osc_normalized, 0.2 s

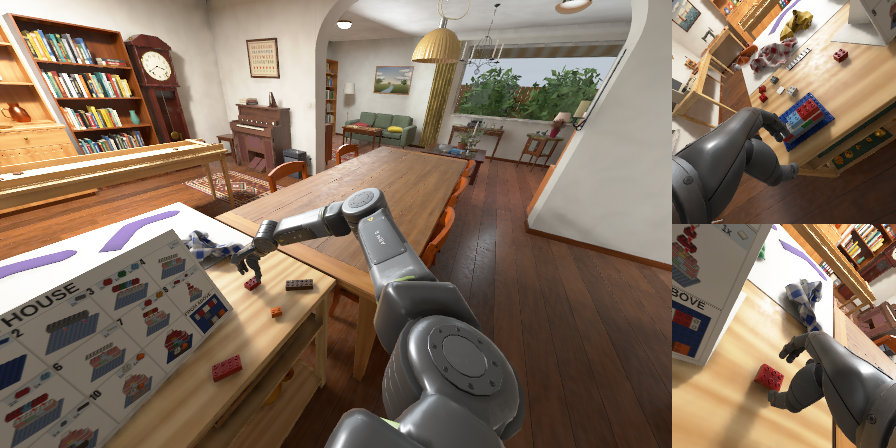R 595 -420 53, 0 0 -100, 100 -2 0, 54, tips 15 12 124, 23 81 126, 6 82 125, -10 40 66, -22 39 59. L 361 430 132, 0 0 -100, -100 9 0, 42, tips 15 -18 124, 24 -75 125, 7 -75 126, -10 -41 66, -21 -39 60. Base. Head -58 30. Camera 64 -77 614, 43 -74 -52, -85 -53 4

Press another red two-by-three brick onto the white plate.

[0.001, -0.001, -0.027, 0.000, 0.000, 0.000, 0.02, -0.001, 0.033, 0.000, 0.000, -0.026, 0.000, 0.000, -0.025, 0.000, 0.000, 0.000, 0.000, 0.000, 0.000, 0.000, 0.000, 0.000, 0.000, 0.000, 0.000, 0.000, 0.12, 0.000, 0.000, 0.000, 0.000, 0.000, 0.000, 0.000, 0.000, 0.000, 0.000, 0.000, 0.000, 0.000, 0.000, 0.000, 0.000, 0.000, 0.000, 0.000, 0.000]
